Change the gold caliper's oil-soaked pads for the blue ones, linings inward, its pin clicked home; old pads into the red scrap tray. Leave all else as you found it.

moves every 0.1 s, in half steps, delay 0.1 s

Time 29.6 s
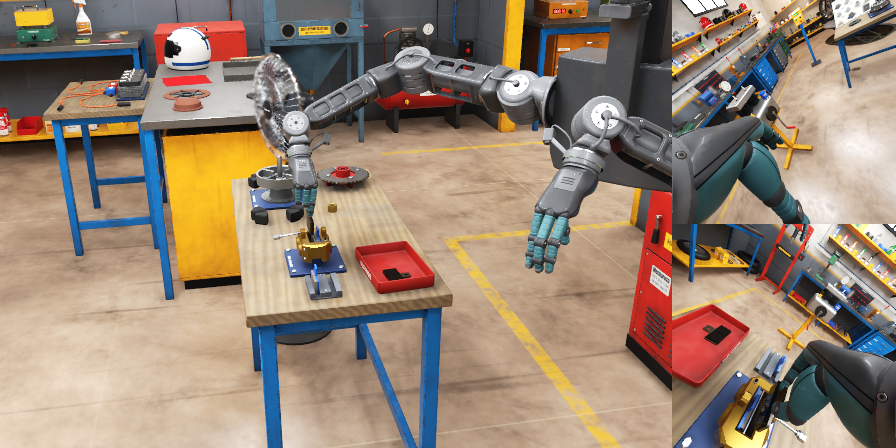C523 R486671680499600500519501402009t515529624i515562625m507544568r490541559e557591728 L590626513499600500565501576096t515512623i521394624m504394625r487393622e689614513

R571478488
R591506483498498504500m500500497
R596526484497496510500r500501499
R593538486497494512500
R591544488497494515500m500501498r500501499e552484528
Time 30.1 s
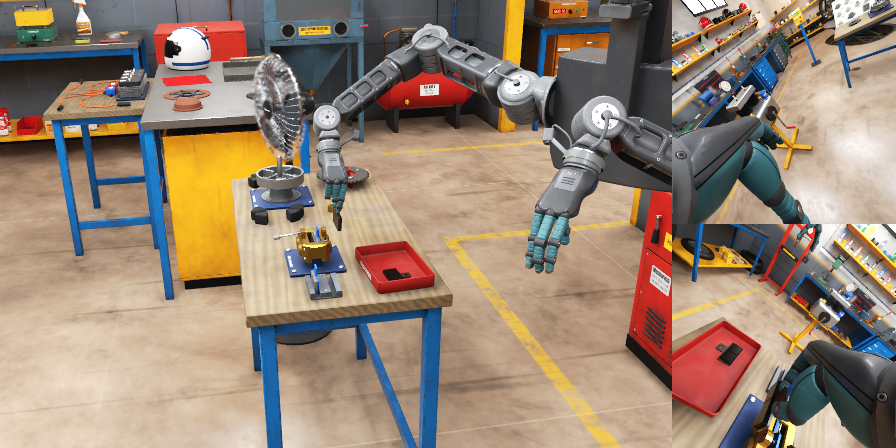C523 R508673676493600499521501402009t515529624i515562625m507544564r490542556e571580736 L590626513499600500565501576096t515512623i521394624m504394625r487393622e689614513

R593548486495492516500e554496531
R593550486495492516500
R571538488497494512500
R534518494
hold
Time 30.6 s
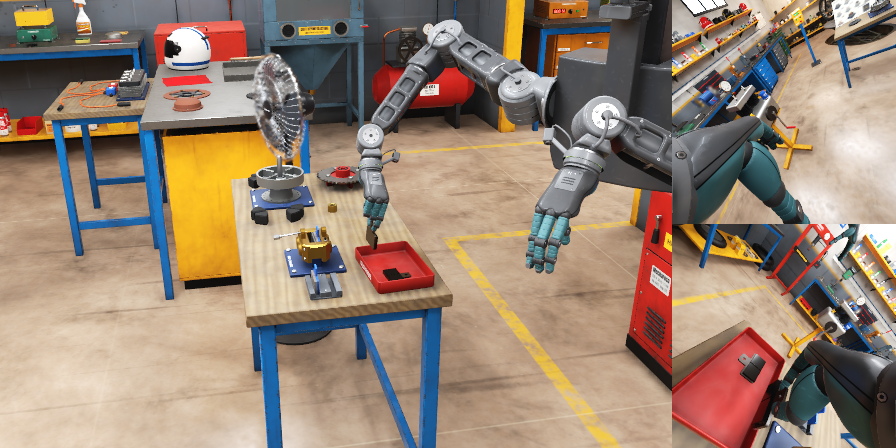C523 R527683673481598495526500403010t515529624i515562625m507545562r490543556e581579742 L590626513500600500565501576096t515512623i521394624m504394625r487393622e688614513

R498498501500500500500
R500500500
R500500500
R501514502
R504540502
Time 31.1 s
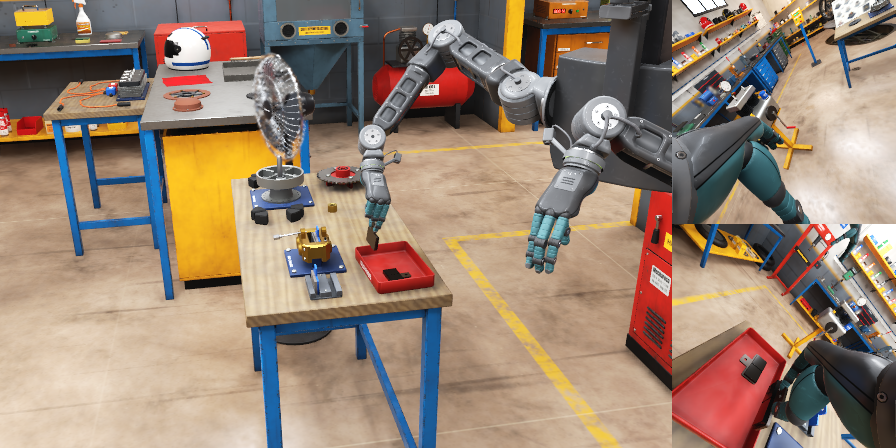C523 R527684673481598495526500403010t515529624i515562625m507545562r490543556e580579742 L590626513499600500565501576096t515512623i521394624m504394625r487393622e688614513

R510558503
R510562503
R516552508
R527534509e509516508
R537522509e520510513
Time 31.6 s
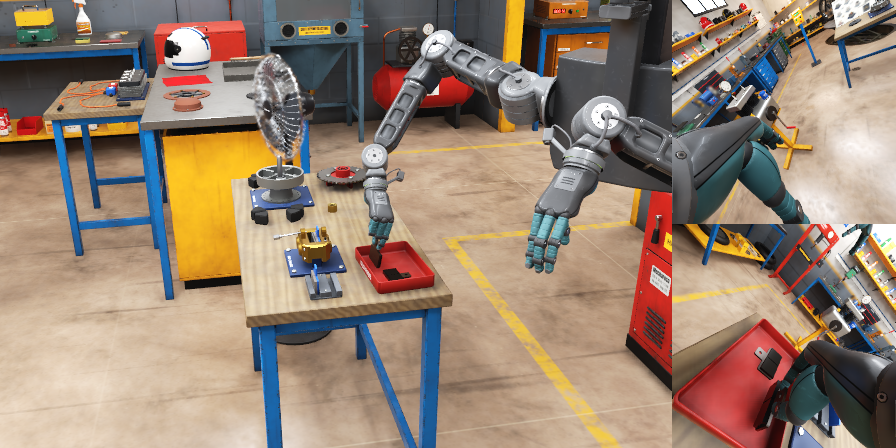C523 R531698674481598495526500403010t515529624i515562625m507545562r490543556e577586742 L590626513499600500565501576096t515512623i521394624m504394625r487393622e688614513

R537518509
R536524510
R532530508
R529532508
R523536507
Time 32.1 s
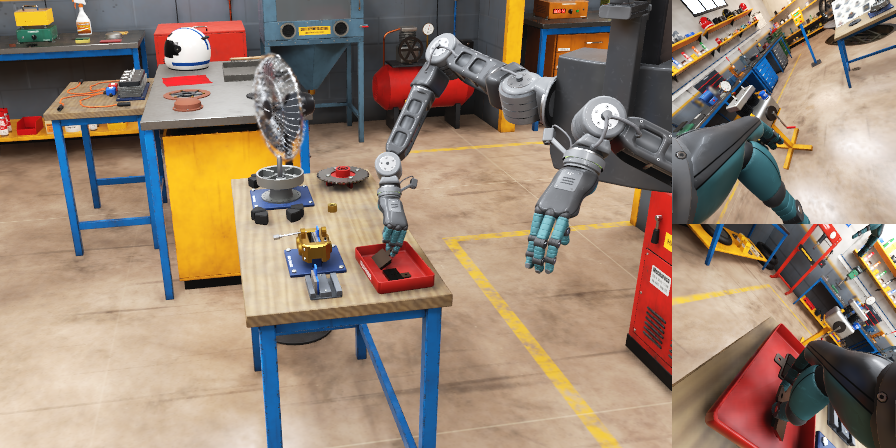C523 R540704677481598494526500403010t515529624i515562625m507545562r490543556e580589744 L590626513499600500565501576096t515512623i521394624m504394625r487393622e688614513

R515528503
R506514501
hold
hold
R501500502
